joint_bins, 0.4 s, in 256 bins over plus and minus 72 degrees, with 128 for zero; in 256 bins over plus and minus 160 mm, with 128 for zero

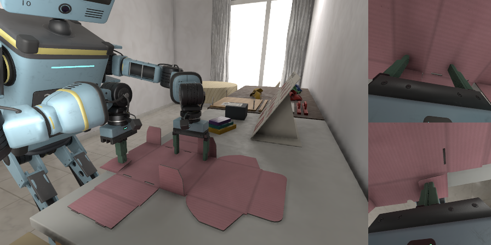R joints 96 25 -79 113 71 -99 83, 419 -68 25, 0 0 -100, 2 -100 0, 0. L joints 107 16 -88 70 80 -86 -37, 591 82 15, 0 0 -100, -100 2 0, 99. Torso joints 383. Base. Camera 865 -516 331, -43 86 -30, 90 44 0

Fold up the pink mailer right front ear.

138 119 114 146 110 130 95 93 128 128 128 127 128 128 128 232 129 128 128 128
